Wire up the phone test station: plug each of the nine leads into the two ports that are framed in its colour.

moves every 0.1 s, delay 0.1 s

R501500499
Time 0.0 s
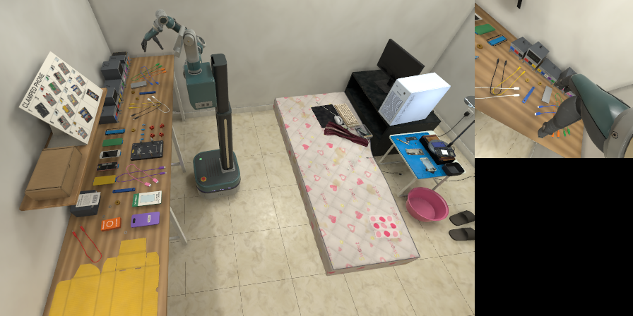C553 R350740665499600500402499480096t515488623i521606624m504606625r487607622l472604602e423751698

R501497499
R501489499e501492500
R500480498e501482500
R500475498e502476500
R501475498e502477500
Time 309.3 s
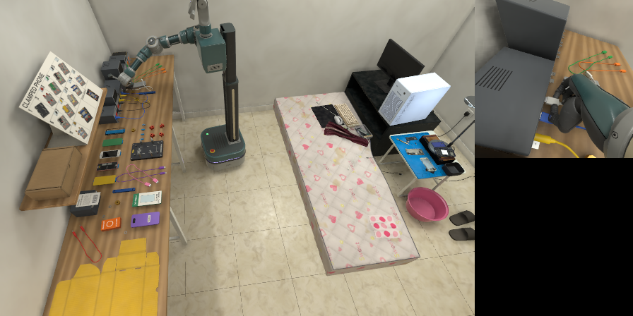C553 R276821658462592498501502600003t515535605i518560610m507545563r489543555l478542551e350742683

Rt508526483
hold
hold
hold
R499499500t507520488i506476483
R501499500t503507497i502491496
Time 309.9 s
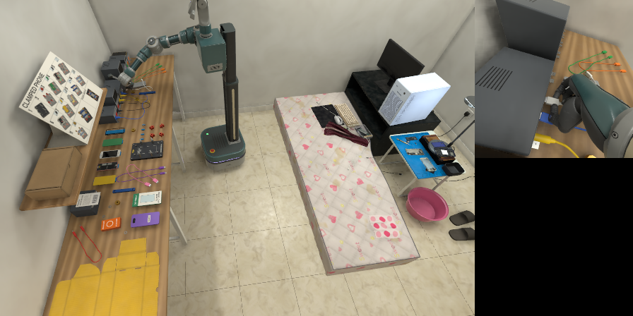C553 R276821658462592498501502600003t515535606i518560610m507545563r489543555l478542551e350742683

Rt500499500i500501500
R501499500500500500500
R505500500498496499500t499498500i499502500
R510500502496493498500t500497501i500502500
R514500503495491497500t500495500i500503499
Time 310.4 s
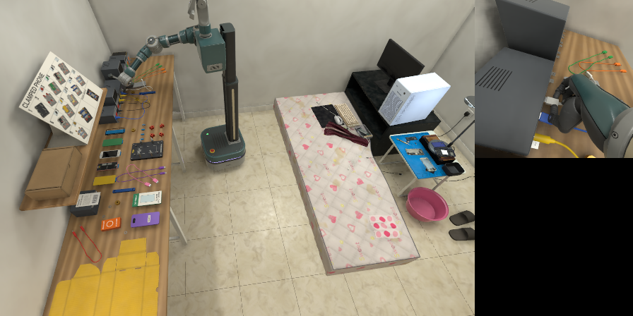C553 R277821658463593494496505600007t515532606i517562610m507545563r489543555l478542551e349740688

R514498503496491498500i500503499
R509498501497494499500t501498500i500503499m500499503r500499502l500499501
Rt502501500i500501499m500499506r501497504l501497503
Ri500499499r500499504l500499504
Rt502501500m500500506r500499507l501499503
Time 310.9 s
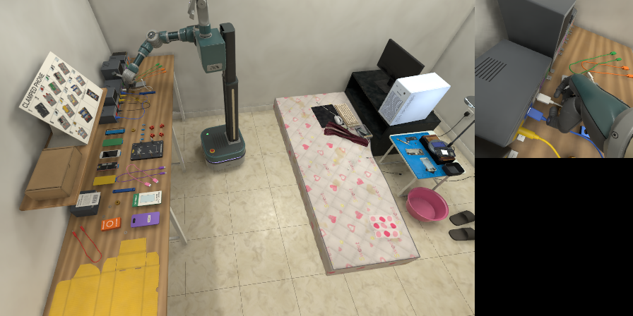C553 R281821658465593487488510599010t516530606i518565608m507544568r490541559l478540553e349738696

Rm500500505r500499506l501499506
R502499500m500499505
Rt500502501i500497500r500499503
R501500499499499497500t500501500i500497499r500500501
R500500499498499495500t500506498i501493497m500500498r500501498l500501498
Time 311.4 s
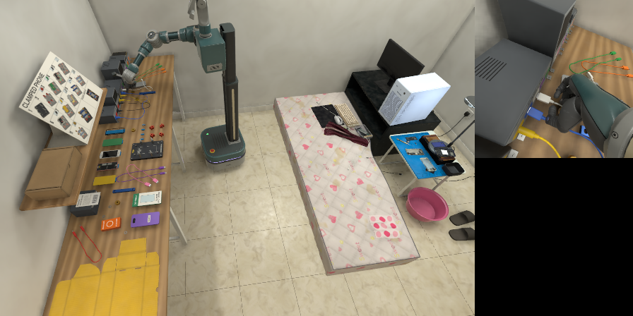C553 R281821658467593486488510599007t517531606i518562608m507543574r490540566l479539559e349738696

R500501499498499494500t500500499i500499499m499500500r500500501l500501500
R501501499498499494500t501504498i501495498m500500499r500500499l500500499
Rt500499501i499502501m500500502r500500502l500500502
Rt500501500i500498500m500500501r500500501l500500501
Rt500498502i500503502
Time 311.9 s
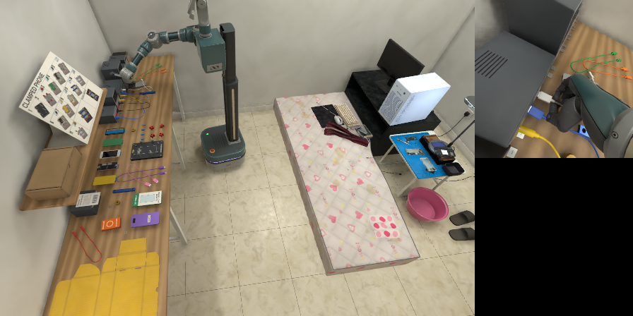C553 R281822658474595483488514598003t518534605i518559607m506543574r490540565l478539559e349738695

R501499500500500500500t500504501i500496501
hold
Ri501495500
Rt500503500i501495500
Ri501495500
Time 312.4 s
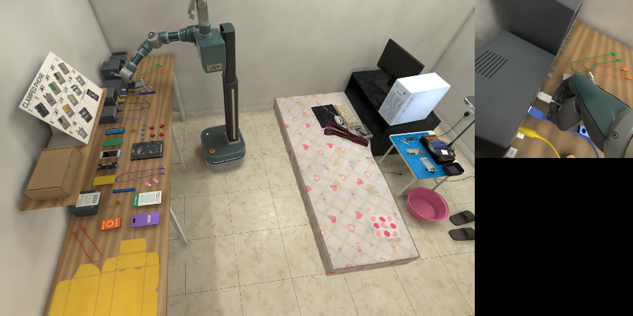C553 R281822658475595483488514598000t518537607i519556608m506543574r490540566l478539559e349738696

Rt500500498i500497498
Rt501508495i502490494m500500498r500500498l501500498
Rt502515491i503485490m500500497r500500497
Rt502516491i502484490m500500497l501500497
Ri500485490m500500497r500500497
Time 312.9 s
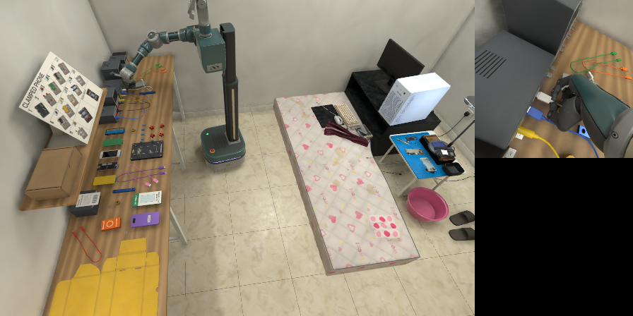C553 R281822659475595483488514598000t517539606i520552608m506543571r490540564l479539557e349738696

Rt502515491m500500497r500500497l501500498
Rm500500497r500500497l500500498
Rm500500497r500500497l500500498
R500499499500501500500
R498499499500502500500m500500497r500501497l500501498
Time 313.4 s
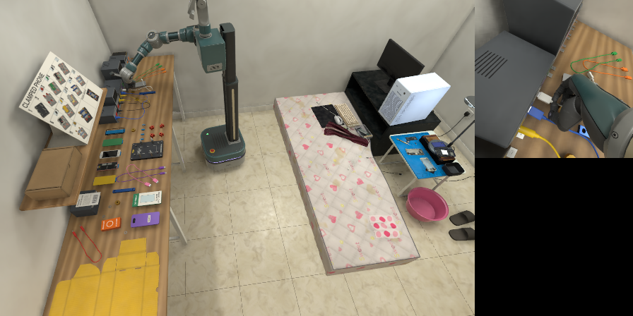C553 R281822658475595483488514598000t517539606i519552608m506543567r490540560l479539554e349738695

R496498499500502500500
R494498499500503500500
R492498499500504500500m500501498r499501498l500501498
R490498499500504501500
R490498499
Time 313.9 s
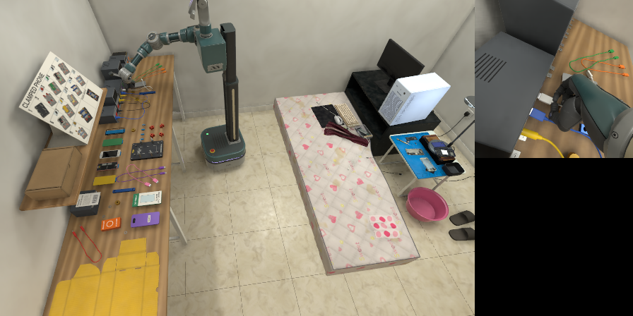C553 R280822658474595485494514599000t515539606i519553608m506544564r490541556l478541551e349740692

R491497499500501501500t504515491m500501499r500502499l500501499
hold
hold
R497498499
R499499499t504511493i502490493m500500502r500499502l500499501
R500499499t503503498i501499498m500499505r500498506l501498505
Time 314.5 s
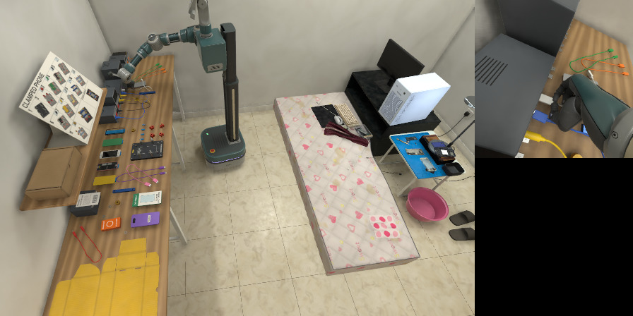C553 R279822658474595485495514599000t515539606i519553608m506545563r490543556l478542550e349740691

R501499499t502497500i499506500m500497509r500499506l501498508
Rt502495501i499506500m500498508r500498508l501499505
R500499500i499505501m500500506r500499505
Rt501496502i499504501m500500502r500499503l500500502
Ri499501501m500501502r500500501
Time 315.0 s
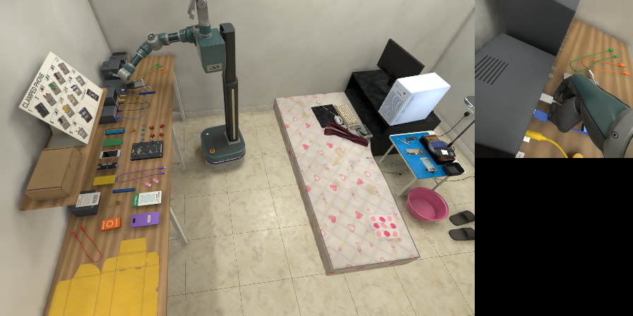C553 R279822658474595485495514599001t517536605i519560608m506543573r490540565l479540557e349740692

R501498500t502494502i499503500r500500501
R501496500503500500500t502488502i499506500l500499501
R503493500506500500500t501491501
R508487500508500501500t500496500
R513482501510501501500t499503499i500499500
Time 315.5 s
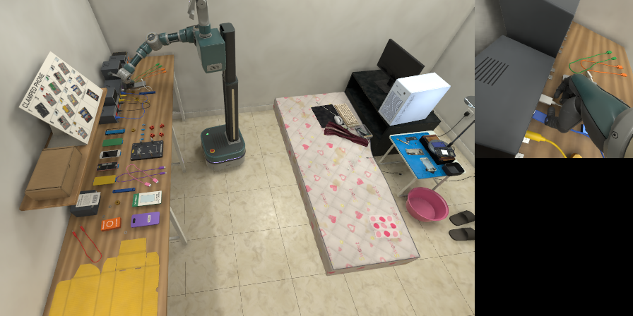C553 R280820658474596490494509599015t518525608i517566608m506544574r490540566l478539560e349738690

R518479506510503501500t499504499l501500500
R522480511508507501500
R525486520505514502500
R525492528504520502500e500493513
R523499534504526503500e501500512
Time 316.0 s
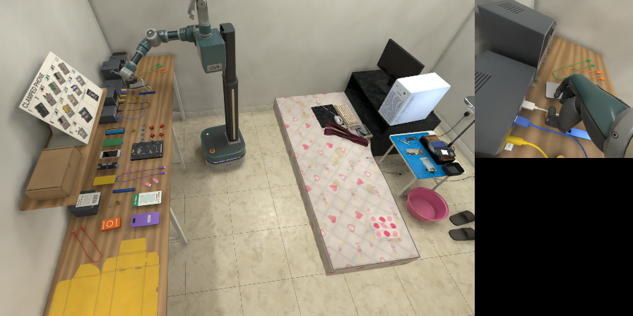C553 R289811665471595506508496600011t517529607i517565608m506544574r490540566l479539560e348733695

R520503538504529504500
R519508540504531504500
R518509540504531503500
R517511536504527503500
R514511529503522503500
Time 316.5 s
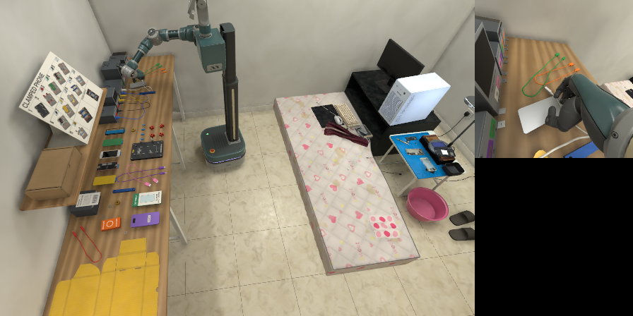C553 R299814685473592528556492582011t517529607i517565608m506544574r490540566l479539560e349737702

R511510521502515502500
R508507513501509501500
R505504506501504500500
hold
R501499499
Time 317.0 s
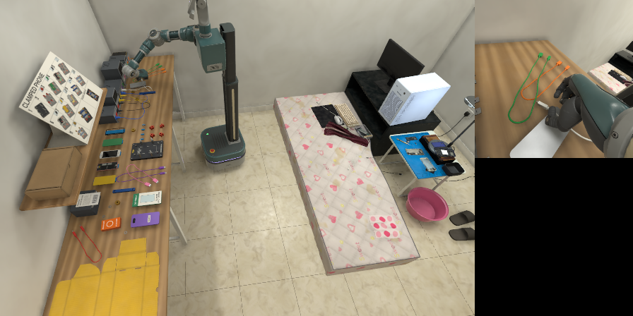C553 R303818694477591535571491570011t517529607i517565608m506544574r490540566l479539560e350740705

hold
hold
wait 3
R500500501498503500500
R498502502495507499500
R495503505492511499500
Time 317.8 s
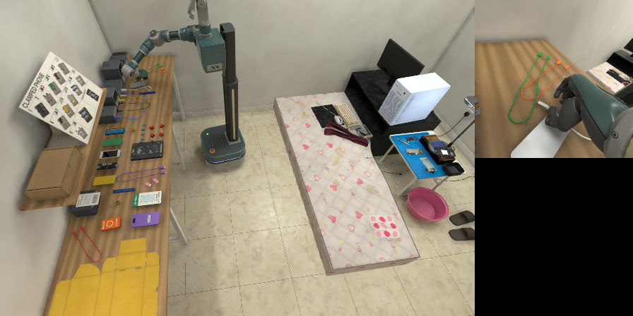C553 R303818694479592534574493567011t517529607i517565608m506544574r490540566l479539560e350740705

R494505505490513498500
R495508506491513498500
R496511504493510498500
R498512502496505499500
R500512501
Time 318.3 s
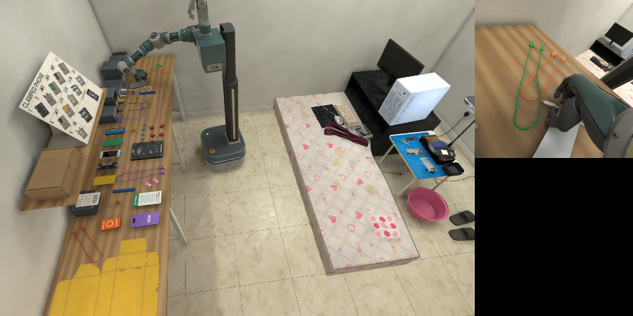C553 R300824697487596524585498552011t517529607i517565608m506544574r490540566l479539560e351745703

R502509500
R502506500
hold
hold
hold
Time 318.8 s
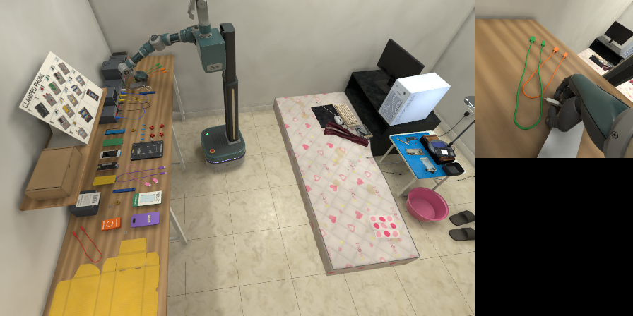C553 R300827697487596524585498553011t517529607i517565608m506544574r490540566l479539560e351747702

Rt500503500i501494500
hold
Ri501494500
Rt500503499i500494499
Ri500494500
Rt500503500i500495500
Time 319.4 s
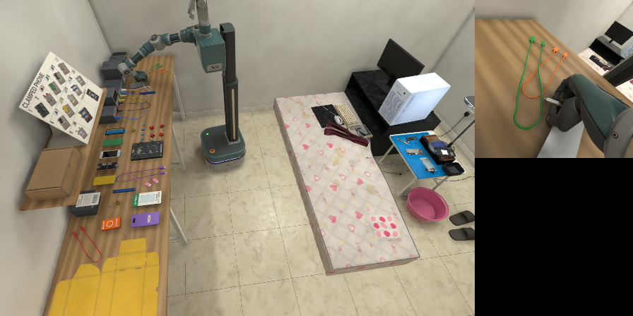C553 R300826697487596524585498553003t517533606i518557608m506544574r490540566l479539560e351747702

Rt500503500i500495499
Rt501501499i501497498
Rt501507496i502493495m500500497r500500497l500500498
Rt502512493i503488491
Rt501512493m500500497r500500497l501500497
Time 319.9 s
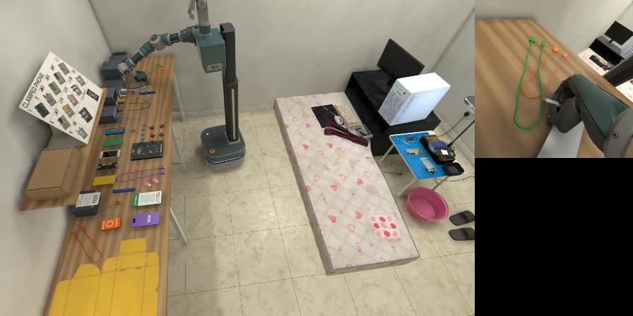C553 R300826697487596524585498553000t518535606i520554608m506544572r490540564l479539558e351746702

Rt501514493i502486491m500500497r500500497l501501497
Rm500500497r500500497
Rm500500497r500500497l500500498
Rm500500497r500500497l500500498
R502497499
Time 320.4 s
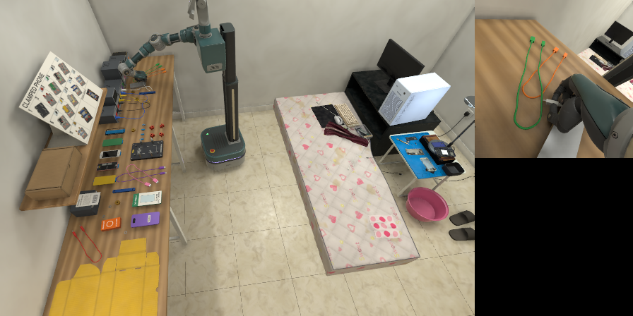C553 R300826697487596524585498553000t517535606i519554609m507544568r490540560l479540554e351747702

R502495499m500500497r500501497l500501498
R506490500
R513486501m500500497l500501498
R524485502
R535487503t502513493m500501498r499501499l500501499
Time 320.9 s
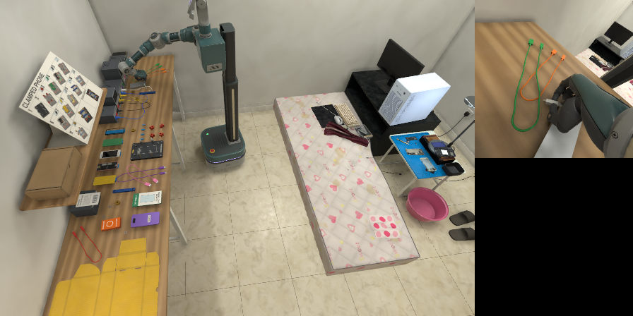C553 R303822697487596524585498553000t517535606i519554609m507544564r490541557l479541552e351742710

R544492504
R548498504
R545505503r500502499
R539510503500500499500
R529513502
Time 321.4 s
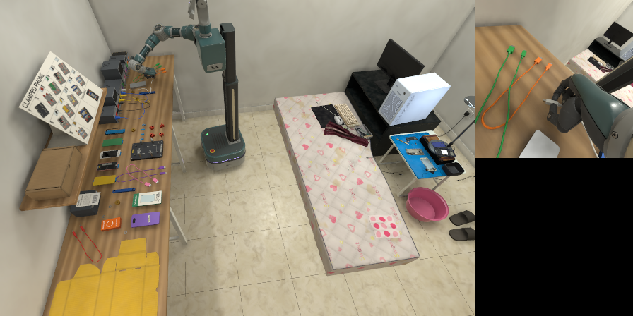C553 R326822699486596524585499553000t517535606i519554609m507545563r490543556l478542551e357740727

R517514501
R508513500
R503508499
R502504499
hold
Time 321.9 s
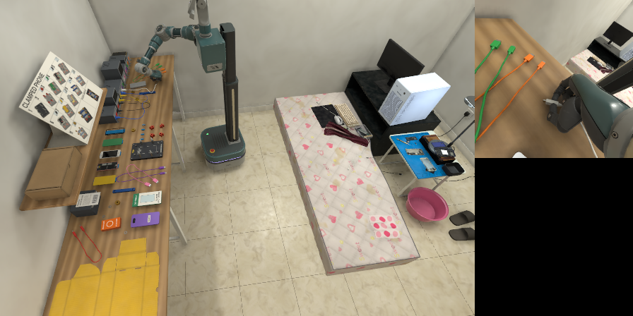C553 R331827699487596524585498553000t517535606i519553609m507545563r490543556l478542551e358743727

hold
hold
R501500500t501507497i501492496
Rt500499500i500499500
Ri500501500
Rt500498500i500502500
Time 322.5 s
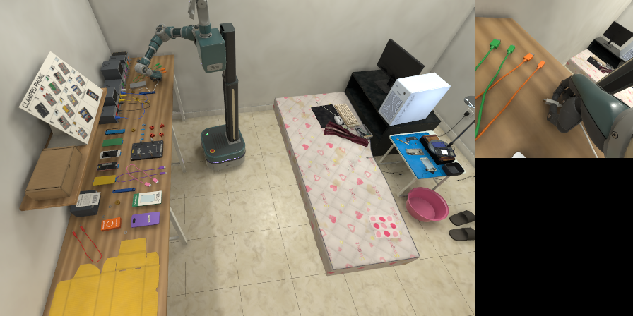C553 R331827699487596524585498553000t517534606i519554609m507545563r490543556l478542551e358743727

Rt500498500i500503500
Rt500497500i500503499
Rt500493500i499510499m500499504r500498504l500499501
Rm500499506r500499503l501498505
Rt500497500i498506500m500500506r500498507l500499504
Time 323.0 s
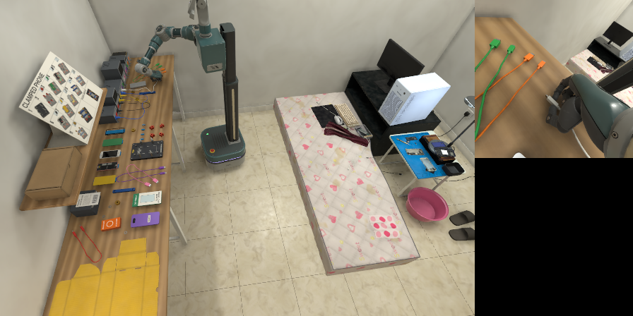C553 R331827699487596524585498553010t517529606i519561608m507544565r490542558l478541552e358743727

Rt500501500m500500506l500499503
Rt500503500m500500506r500500504l500500502
Rr500500502
Rr500500502l501500502
hold
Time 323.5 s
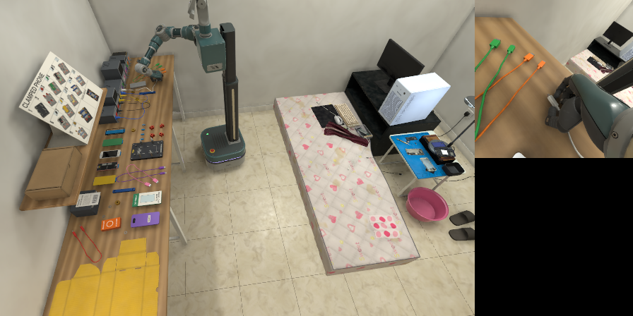C553 R331827699487596524585498553011t517529606i517565608m507544574r490541564l478540557e358743727

Rr500500502l500500502
Rr500499501
R501497499
R501494499
R501488497503499501500l501499501
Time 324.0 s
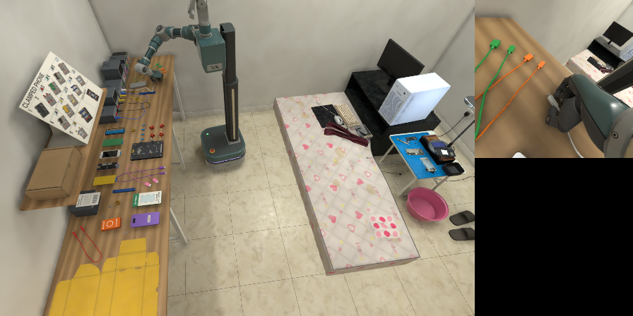C553 R331826699487596524585498553010t517530606i517565608m507544574r490540566l478540559e358742728

R501485495505499501500
R502483491508499502500e492490486
R502484489509499502500e489484480
R501487489509499502500e490487479
R501492492508500501500e492493481
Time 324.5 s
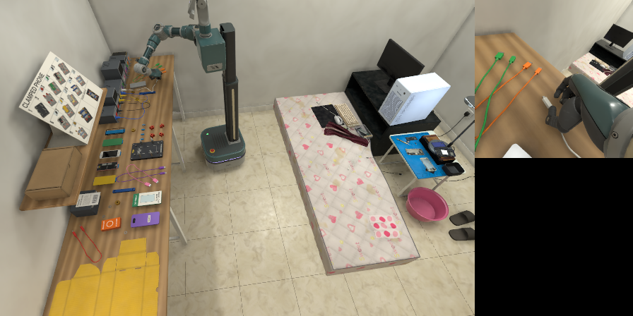C553 R330819696484592535584494554010t517530606i517565608m507544574r490540566l479539560e354737721

R501496496
R501498498502500500500
hold
hold
hold
hold
